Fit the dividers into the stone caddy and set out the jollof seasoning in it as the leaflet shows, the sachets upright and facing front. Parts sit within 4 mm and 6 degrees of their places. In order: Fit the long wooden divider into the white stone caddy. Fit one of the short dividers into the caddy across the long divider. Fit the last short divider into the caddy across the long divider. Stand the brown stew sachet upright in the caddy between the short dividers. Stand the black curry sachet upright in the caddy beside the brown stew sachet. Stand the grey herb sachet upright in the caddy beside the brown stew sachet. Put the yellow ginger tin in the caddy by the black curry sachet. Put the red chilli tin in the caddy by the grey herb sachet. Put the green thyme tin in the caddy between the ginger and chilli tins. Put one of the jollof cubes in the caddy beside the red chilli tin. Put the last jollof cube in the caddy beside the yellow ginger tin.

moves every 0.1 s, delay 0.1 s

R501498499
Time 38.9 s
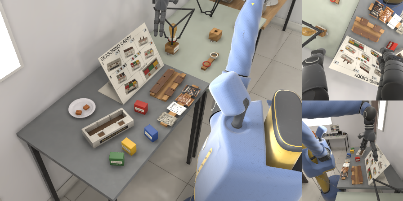C546 R514747638500600500483500402152t500408677i515590678m485590678e618668595

R501497498
R501492498e499495503
R501486498e499488504
R501480498e499483504
R501476499e498481502
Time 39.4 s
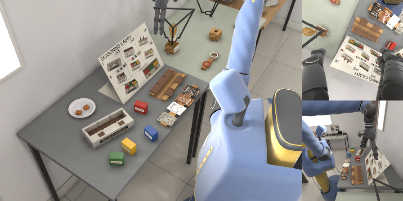C546 R514743638500600500483500402152t500408677i515590678m485590678e617665594

R501472499e497479499
R501475498e498480500
R501479498e499481502
R501479499e499482503
R501478499e498482503
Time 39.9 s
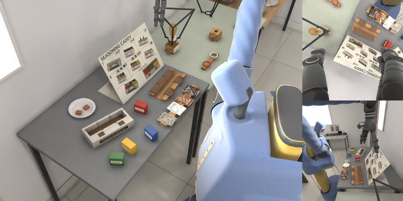C546 R515730638500600500483500401152t500408677i515590678m485590678e617653593

R501480499e499483504
R501480498e499482504
R501478498e499481503
R501478498e499481503
R501477498e498481502
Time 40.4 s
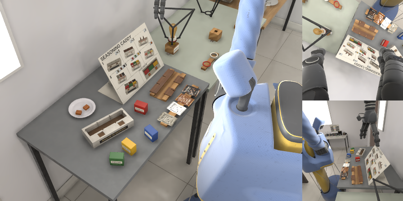C546 R515719638500600500483500402152t500408677i515590678m485590678e617642593

R501478499e498482503
R501480499e499482504
R501481499e500483505
R501484498e501485507
R501491498e500491506
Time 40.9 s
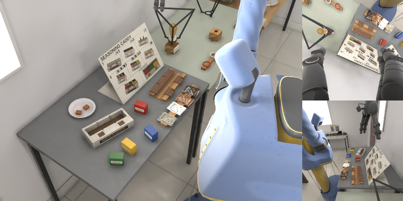C546 R514708638500600500483500402152t500408677i515590678m485590678e617631594

hold
hold
hold
hold
hold
B500504500
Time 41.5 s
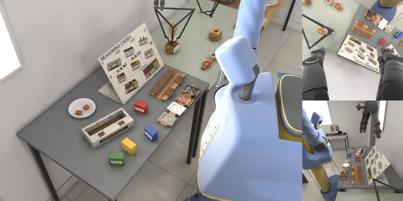C546 R514707638500600500483500402152t500408677i515590678m485590678e618628594

B501511500
B501519500
B501527500
B502534500
B502541500
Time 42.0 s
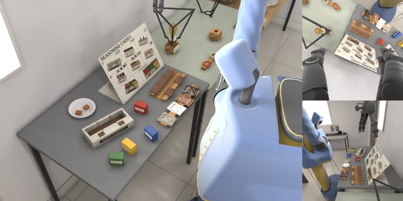C546 R512707628500600500483500401152t500408677i515590678m485590678e615628582

B502548500
B503554500
B503559500
B503563500
B503567500
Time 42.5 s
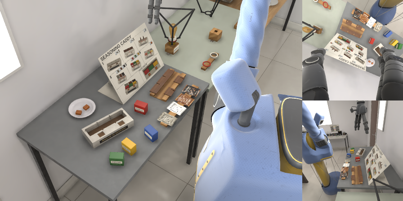C546 R506707603500600500483500402152t500408677i515590678m485590678e610628559

B503568500
B504569500
B504569500
B503567500
B503565500
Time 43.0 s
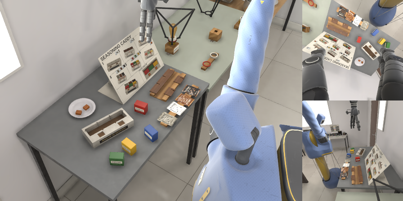C546 R497707563500600500483500402152t500408677i515590678m485590678e599628516

B503563500
B503558500
B503553500
B502548500
B502541500
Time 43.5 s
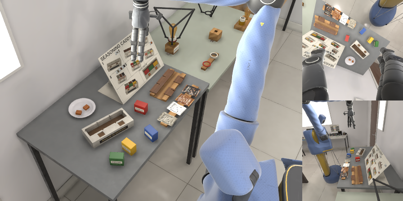C546 R490707531500600500483500402152t500408677i515590678m485590678e592628485

B502534500
B501527500
B501518500
B501510500
hold
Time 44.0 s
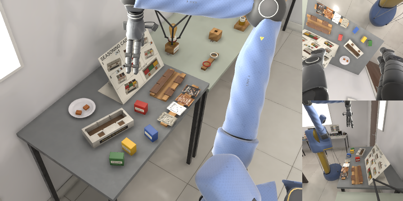C546 R486707516500600500483500402152t500408677i515590678m485590678e589628473

hold
hold
hold
hold
hold
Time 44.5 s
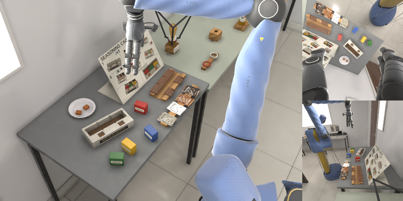C546 R486707516500600500483500402152t500408677i515590678m485590678e589628472

hold
hold
R504508508500504500500t500507500i500493500m500493500e499500500
R507518517499508500500t500512500i500488500m500488500e501504505
R509525522499511501500t500511500i500489500m500489500e504512516
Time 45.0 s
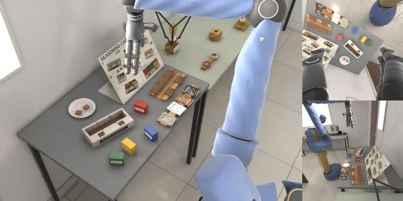C546 R487710519501600499478500402151t500412677i515586679m485586679e589628472

R510528526499515501500t500509499i500490499m500490499e504511515
R511529528499517501500t500507499i500489499m500489499e504513517
R510527526499517501500t500506500i500489500m500489500
R510528525499516501500t500506500i500488500m500488500
R510528526499516501500t500507500i500487500m500487500
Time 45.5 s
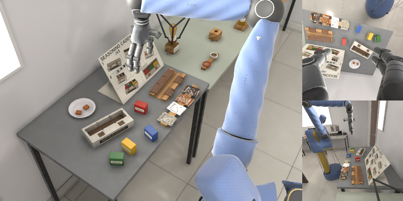C546 R492726534499600496451496413119t500426677i515568678m485568678e592637483

R510528527500517501500t500508500i500488500m500488500
R510528526500517502500t500508500i500488500m500488500e506518519
R510528525500516502500t500509500i500488500m500488500e504512513
R510527525500516501500t500509500i500488500m500488500e504517517
R510528526500516502500t500510500i500488500m500488500e506525522
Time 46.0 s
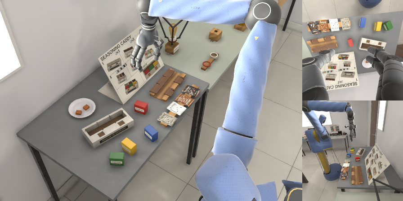C546 R497743550495600494426493433088t500439677i515549678m485549678e596647493

R511529527500516502500t500510500i500488500m500488500e508529523
R511528527500517502500t500510500i500489500m500489500e508529523
R510528526500517502500t500511500i500495500m500495500
R510528525500516501500t500512500i500496500m500496500
R509528525500516501500t500512500
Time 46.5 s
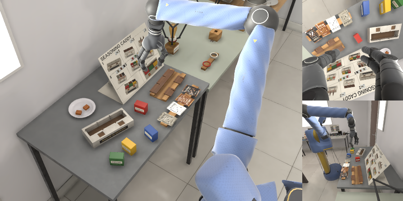C546 R502760565490599495409489460058t500454677i515535678m485535678e601662505

R509528526501517502500t500501500i500497500m500497500
R510528526501517502500t500507498i500492498m500492498
R511528525501516502500t500502500i500499500m500499500
R510528526501516502500t500510498i500495499m500495499
R510528526501517502500t500501501i500504501m500504501
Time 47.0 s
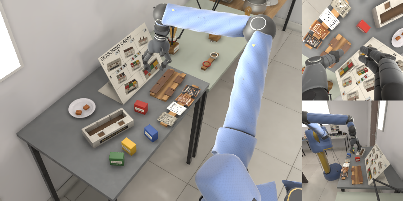C546 R507777581486599498401485491043t500464676i515529677m485529677e605677513

R509527526501517502500t500501501
R510527525501516501500
R510528526501516501500
R509528526502517502500
R510527526502517502500
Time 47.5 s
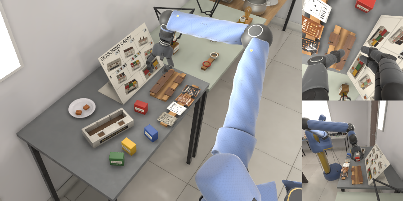C546 R511792595483599502403483520044t500466677i515532678m485532678e607688518

R510526524502515501500
R508524522502514501500
R506517516502511501500
R505509510502507501500
R503503504
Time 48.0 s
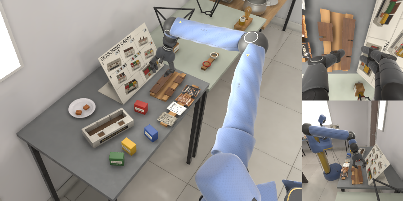C546 R515807609482598509414480546044t500466677i515533678m485533678e607699523

R502499500501501500500
hold
R500498499500500500500
hold
hold
